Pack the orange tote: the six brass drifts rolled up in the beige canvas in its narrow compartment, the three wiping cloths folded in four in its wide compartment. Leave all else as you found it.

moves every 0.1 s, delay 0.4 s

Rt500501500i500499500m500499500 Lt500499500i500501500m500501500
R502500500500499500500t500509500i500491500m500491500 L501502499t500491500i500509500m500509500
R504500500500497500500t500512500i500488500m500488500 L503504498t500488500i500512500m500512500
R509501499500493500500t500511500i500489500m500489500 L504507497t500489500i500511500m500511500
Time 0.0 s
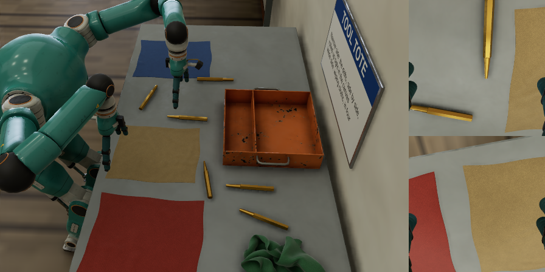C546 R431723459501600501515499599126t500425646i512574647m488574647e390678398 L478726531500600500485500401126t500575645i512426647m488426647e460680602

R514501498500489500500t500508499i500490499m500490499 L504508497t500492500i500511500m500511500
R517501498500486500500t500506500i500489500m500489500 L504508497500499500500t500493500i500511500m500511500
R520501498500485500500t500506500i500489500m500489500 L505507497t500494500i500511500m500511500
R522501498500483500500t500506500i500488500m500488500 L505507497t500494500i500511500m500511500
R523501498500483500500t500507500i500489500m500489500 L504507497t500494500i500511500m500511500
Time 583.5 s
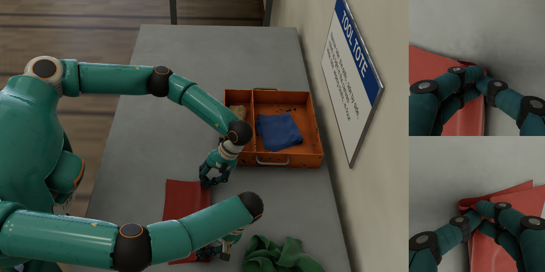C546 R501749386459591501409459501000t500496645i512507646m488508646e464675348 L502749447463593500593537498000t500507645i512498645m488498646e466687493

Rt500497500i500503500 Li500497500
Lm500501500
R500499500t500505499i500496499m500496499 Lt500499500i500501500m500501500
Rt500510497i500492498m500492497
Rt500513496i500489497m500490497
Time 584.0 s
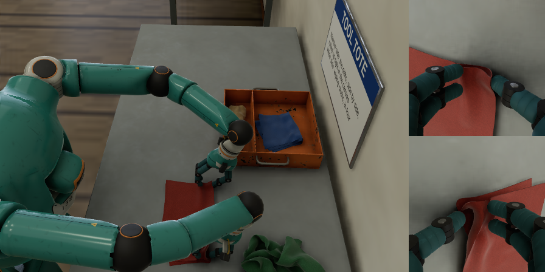C546 R501749386459591501409459501025t500478645i512520646m488521646e464675348 L502749447463593500593537499031t500524645i512476647m488476646e466687494

R500499500t500508497i500493498 L500499500
R500498500t500502500i500497500m500497500 L500498500
R500496500t500497502i500501501m500500501 L500496500
R500494500t500496503i500502502m500502502 L500493500
R500491500 L500490500
R500487500t500492502i500508501m500508501 L500488500
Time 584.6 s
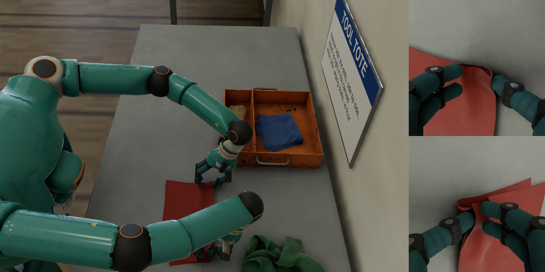C546 R501748386459591501409459501005t500490642i512511644m488512644e464675348 L502749447463593500593537498030t500524645i512477647m488477646e466687493

R500484500i500507501m500507501 L500486500
R500483500 L500483500
R500484500 L500482500
R498487500499503499500e498488495 L499487498500503499500
R495492500499507497500i500501500e496487487 L499493496499507498500
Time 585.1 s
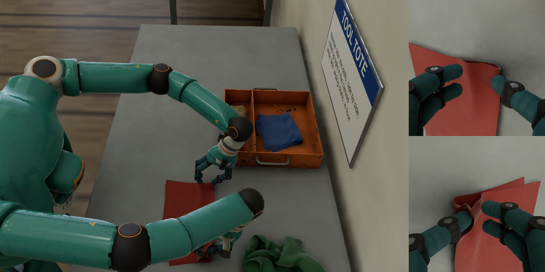C546 R501744386459591501409459501012t500485645i512514646m488514646e464673347 L502745447463593501593537499030t500524645i512477647m488477646e466685494

R491496499498512496500e494487480 L499495494499512496500
R488496499498515494500 L499495491498515495500
R487495500497517493500 L499494490498517495500
R487494500497517494500 L499494491498517494500
R487494500498517494500 L498494491498517494500
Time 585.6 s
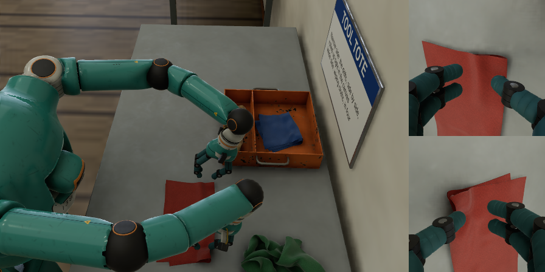C546 R500737386461592501408461504023t500479645i512519647m488519647e463667344 L502738447464593501593536496030t500524645i512477647m488477646e467681495

R487495500498517494500 L499494491498517494500
R486495500498517494500 L499494490497517494500
R486495500498517493500e489483486 L498495490497517494500
R487495500497517494500 L498494491498517495500
R487495501497517494500 L499494491498517495500
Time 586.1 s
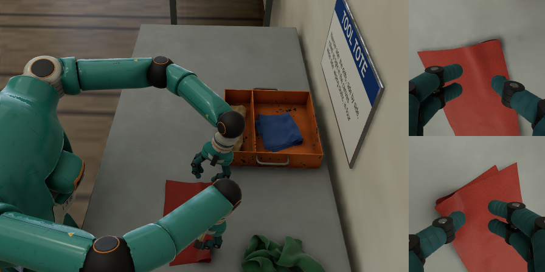C546 R494734386474596507410473535023t500479645i512520647m488520647e458660331 L502735442475597508590526465030t500524645i512477647m488477646e467679494

R488499501497517496500 L499496490497518496500
R489500501497518497500 L500496490497518498500
R489502502497518498500 L500497491497518499500
R488502503497518499500e497491500 L499497491497518499500
R488503502497518499500e498491502 L499497491497517498500
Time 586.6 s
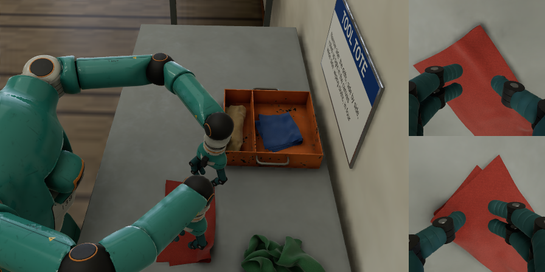C546 R487732386488599509424485563023t500479645i512520647m488520647e452652324 L501732437488599509576515437030t500524645i512477647m488477646e467676494

R489502503498518499500e498491502 L499497490497517498500
R489503502498518499500e499495502 L500498490498518499500
R488503502497518499500 L500498490498518499500
R488502503497518498500 L500497490497518499500
R488503503497518499500 L499499491497518499500
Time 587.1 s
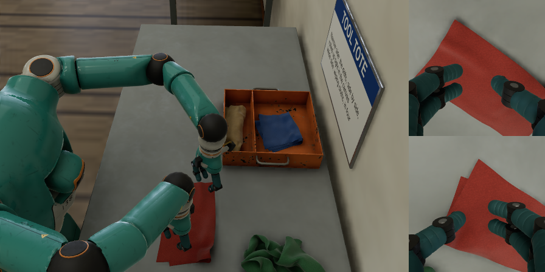C546 R481733387494600507448491585023t500479645i512520647m488520647e450647323 L501730432494600507551509415030t500524645i512477647m488477646e467675492

R489502502497518499500 L499497491497517498500
R490502502497517499500 L500497491497517499500
R492502502498514499500e501494507 L500498493498514499500
R494502501499510499500 L500498495499509499500
R496501501499506500500 L500499497499505499500
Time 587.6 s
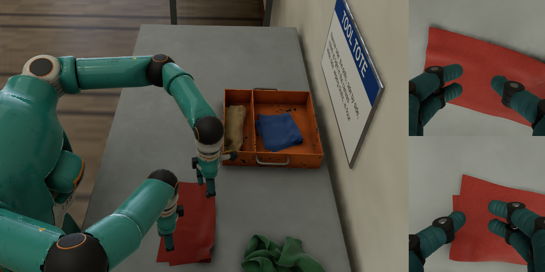C546 R474734389498600503479496598023t500479645i512520647m488520647e450644324 L501729426498600503520504402030t500524645i512477647m488477646e468675490

L500500499499502500500
R500500500500500500500 L500500500
hold
hold
R500502500
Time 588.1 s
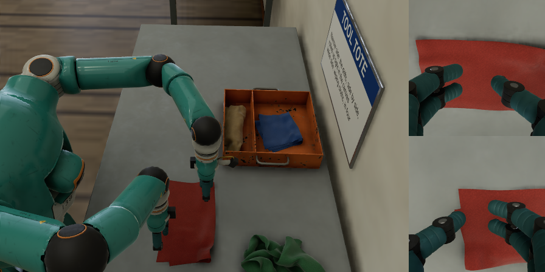C546 R470735390500600500502500600023t500479645i512520647m488520647e450642327 L501728423500600500499500400030t500524645i512477647m488477646e468674489

R501505500
R501509500
R501513500
R501517499
R501520499
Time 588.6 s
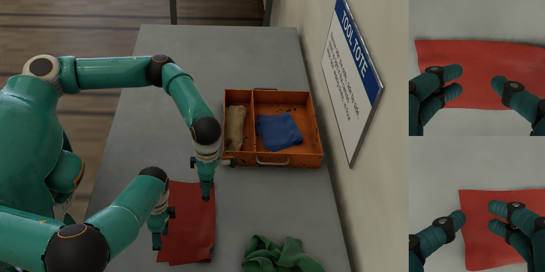C546 R470735390500600500502500600023t500479645i512520647m488520647e451642327 L501728423500600500498500400030t500524645i512477647m488477646e468675489

R501519500
R500517500
R500514500e504505504
R500512500
R500509500
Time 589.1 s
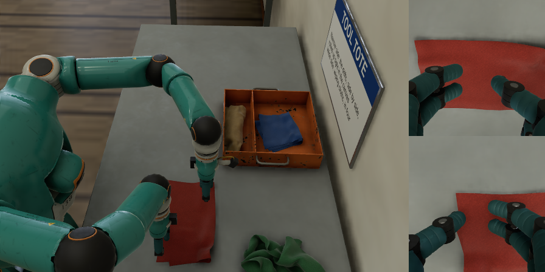C546 R471743389500600500502500600023t500479645i512520647m488520647e453647328 L501728423500600500498500400030t500524645i512477647m488477646e468675489

R500506500
R500505500
hold
hold
Rm500502501
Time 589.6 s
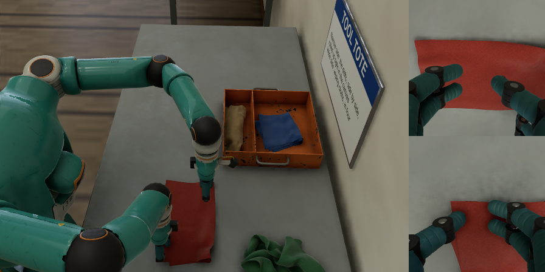C546 R471750389500600500502500600023t500479645i512520647m488520647e455650330 L501728423500600500498500400030t500524645i512477647m488477646e468675490

Rt500501500i500499500m500501501
Rt500505500i500496500m500497501
hold
R500502500t500505500i500496500m500497501
R500503502t500505500i500496500m500496500
R500503503t500504500i500496500
R500502503t500504500i500496500m500497501
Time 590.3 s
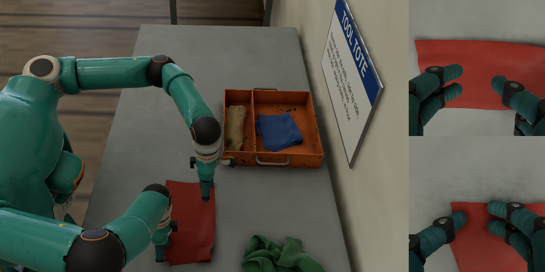C546 R471751390500600501502499600020t500481645i512518646m488518646e455651330 L501728423500600500498500400030t500524645i512477647m488477646e468675490

R500502503t500504500i500496500m500497501
R500502503t500504500i500496500m500497501
R500502503t500504501i500496501m500497501
R500502503t500504501i500496501m500497501
Rt500504500i500496500m500497501
